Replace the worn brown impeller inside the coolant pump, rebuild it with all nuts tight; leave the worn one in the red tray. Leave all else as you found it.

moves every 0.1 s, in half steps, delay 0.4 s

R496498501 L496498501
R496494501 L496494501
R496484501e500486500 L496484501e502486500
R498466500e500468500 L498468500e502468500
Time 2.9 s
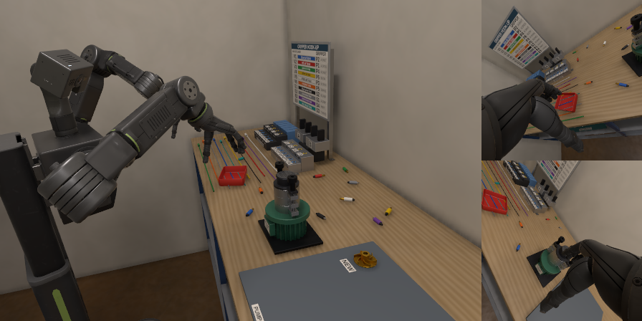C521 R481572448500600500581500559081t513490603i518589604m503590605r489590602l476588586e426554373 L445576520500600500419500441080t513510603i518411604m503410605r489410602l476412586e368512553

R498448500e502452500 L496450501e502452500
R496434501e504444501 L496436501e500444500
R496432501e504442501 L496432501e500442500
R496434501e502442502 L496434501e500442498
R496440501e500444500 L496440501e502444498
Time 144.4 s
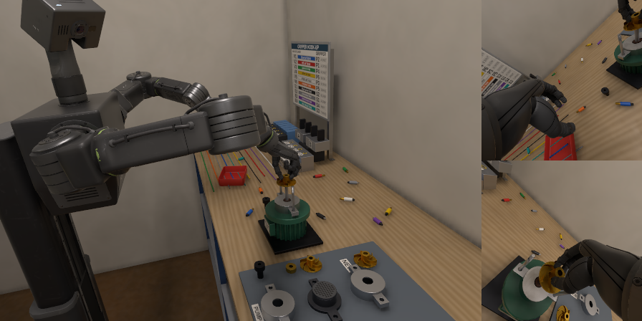C521 R524597465500600500597500523013t513525604i520550606m505551605r492534549l482534544e492535385 L482590526500600500403500477038t512486604i520435606m506435606r491466555l482467550e398538566

hold
hold
R502492491
R509486484
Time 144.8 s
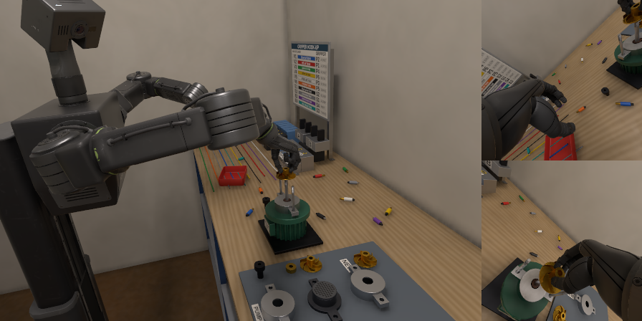C521 R524594465500600500597500523013t512525604i520550606m505551605r492535548l482535543e491533385 L482590526500600500403500477038t512486604i520435606m506435606r491466555l482467550e398538566

R524484465
R538486444
R555492418e495502436
R566496401e491504424
R574510392e489510423
R574524392e488520427
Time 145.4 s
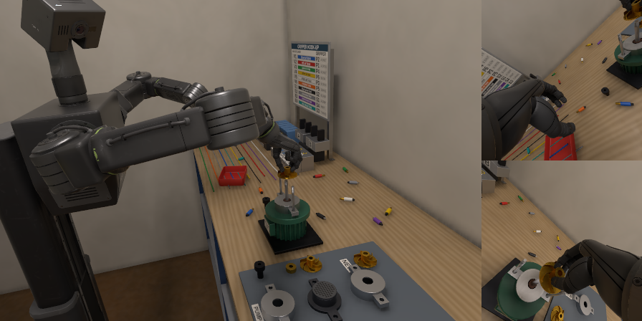C521 R526592463500600500597500523013t512525604i520550606m505551605r492535548l482535543e491533383 L482590526500600500403500477038t512486604i520435606m506435606r491466555l482467550e398538566

R570550401e490532441
R560576413e493544454
R547600430e499554476
R536616446e502562489
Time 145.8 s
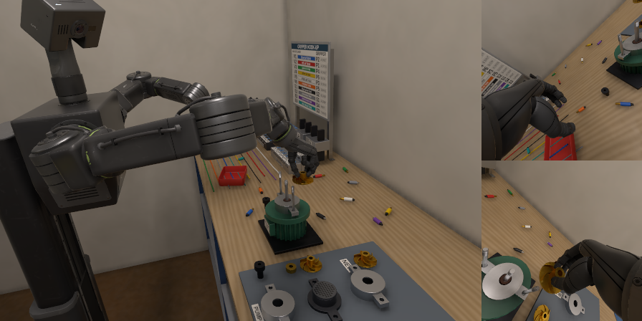C521 R536592449500600500597500523013t512525604i520550606m505551605r492535548l482535543e490534371 L482590525500600500403500477038t512486604i520435606m506435606r491466555l482467550e398538566

R525626460e504566501
R519632470e505568513
R510630480
R506622487
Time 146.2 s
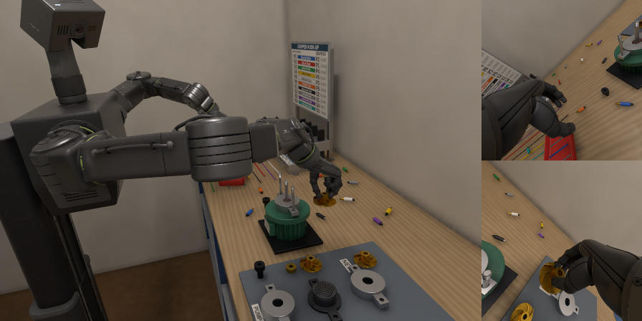C521 R546603434499600500597500523013t512525604i520550606m505551605r492535548l482535543e489540363 L482590525500600500403500477038t512486604i520435606m506435606r491466555l482467550e398538566

R500604492
R499582496
R498554500
R498534500
